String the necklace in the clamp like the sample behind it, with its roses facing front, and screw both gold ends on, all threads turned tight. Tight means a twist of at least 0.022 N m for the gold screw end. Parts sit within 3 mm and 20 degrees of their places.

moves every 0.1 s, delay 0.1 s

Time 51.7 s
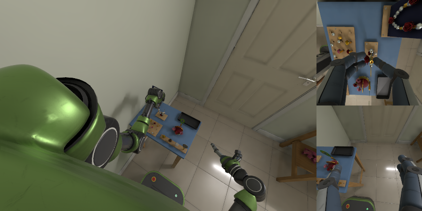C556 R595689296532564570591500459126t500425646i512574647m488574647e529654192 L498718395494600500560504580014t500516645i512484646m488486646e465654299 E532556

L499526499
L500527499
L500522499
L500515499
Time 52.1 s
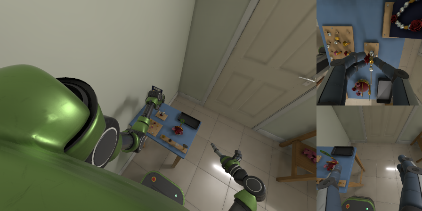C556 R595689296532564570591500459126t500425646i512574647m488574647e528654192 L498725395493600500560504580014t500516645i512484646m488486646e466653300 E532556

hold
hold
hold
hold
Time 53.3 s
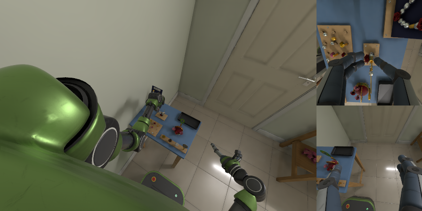C556 R595689296532564570591500459126t500425646i512574647m488574647e528654192 L498729395494600500560504580023t500520645i512479647m488482647e466653300 E532556

hold
hold
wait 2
L500493499t500499500i500501500
L500485499
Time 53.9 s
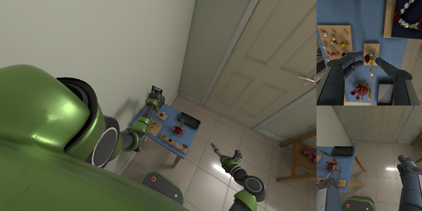C556 R595689296532564570591500459126t500425646i512574647m488574647e528654192 L498729395494600500560504580027t500523645i512478647m488479647e466653300 E532556

L499473498
L498463496
L495454486498500499500
L491453475495500498500
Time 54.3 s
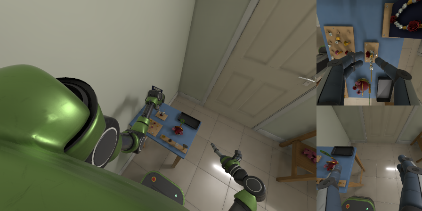C556 R595689296532564570591500459126t500425646i512574647m488574647e528654192 L498720395494600501560503580026t500522645i512479647m488479647e465654299 E532556

L487469465493500497500
L485493458492500497500
L486521461492500497500
L489542468492500497500
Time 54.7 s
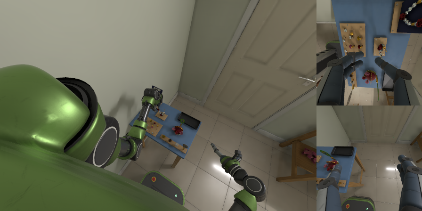C556 R595689296532564570591500459126t500425646i512574647m488574647e528654192 L494712384497600494561507579026t500522645i512479647m488479647e462656291 E532556

L490555475492500496500
L492559478492500496500
L493553482493500497500
L494544485495500498500
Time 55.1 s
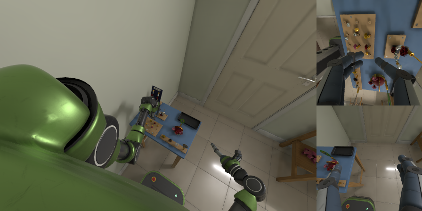C556 R595689296532564570591500459126t500425646i512574647m488574647e529654192 L491729375501599484561512578026t500522645i512479647m488479647e460657287 E532556

L496532490497500498500
L498522494
L499512497
hold
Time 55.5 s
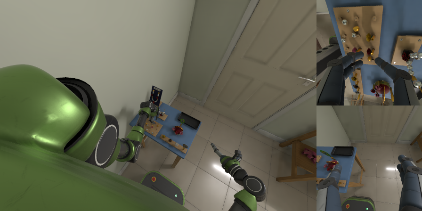C556 R595689296532564570591500459126t500425646i512574647m488574647e529654192 L490740372503598481561514578026t500522645i512479647m488479647e460657289 E532556

L500502499
hold
hold
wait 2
L500505500500498500500
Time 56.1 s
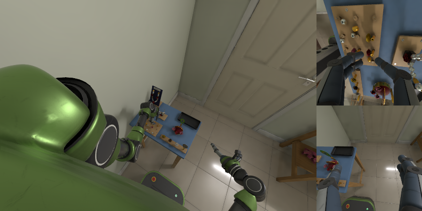C556 R595689296532564570591500459126t500425646i512574647m488574647e529654192 L490741372503598481561514578026t500522645i512479647m488479647e460657289 E532556

L500511500500495500500
L499515500500494500500
L499515499500493501500
L499513499500493501500
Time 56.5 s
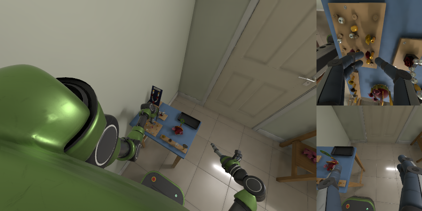C556 R595689296532564570591500459126t500425646i512574647m488574647e529654192 L490744373504598481558514581026t500522645i512479647m488479647e461656290 E532556

L500511499500493500500
L500508499
L500505499
hold
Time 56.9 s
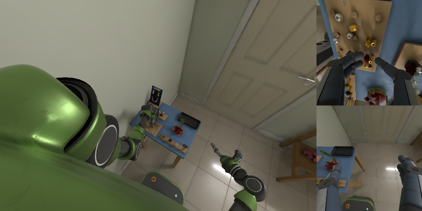C556 R595689296532564570591500459126t500425646i512574647m488574647e529654192 L490748373505598481552514584026t500522645i512479647m488479647e461656291 E532556

hold
hold
Lt500496500i500504500m500505500
Lt500495500i500505500m500506500
Lt500495500i500505500m500506500
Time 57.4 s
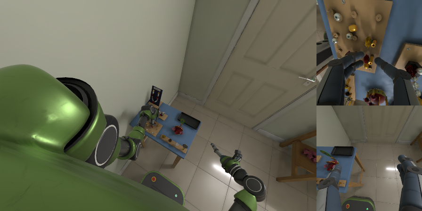C556 R595689296532564570591500459126t500425646i512574647m488574647e529654192 L490749373505598481552514584022t500520645i512481647m488480647e461656291 E532556

Lt500495500i500505500m500506500
Lt500499500i500505500m500506500
Lt500498499i500502499m500503499
Lt500496498i500503498m500504498
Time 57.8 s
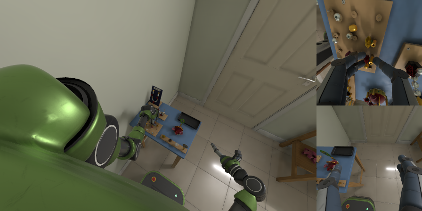C556 R595689296532564570591500459126t500425646i512574647m488574647e529654192 L490748373505598481552514584016t500517646i512484647m488485648e461656291 E532556

L500497500t500495498m500503498
L500494500t500494498i500504499m500504498
L500490499
L500486499
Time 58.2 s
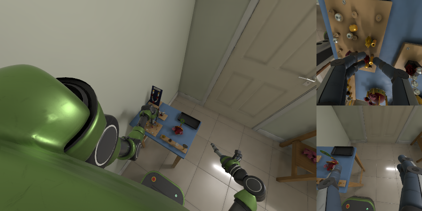C556 R595689296532564570591500459126t500425646i512574647m488574647e529654192 L490748373505598481552514584015t500516645i512484647m488485647e461656291 E532556

L500482499
L500481499
L500485499
hold
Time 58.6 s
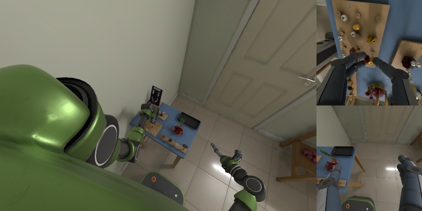C556 R595689296532564570591500459126t500425646i512574647m488574647e529654192 L490742373505598481552514584015t500516645i512484647m488485647e460657289 E532556

hold
hold
hold
L501489501
L504478503
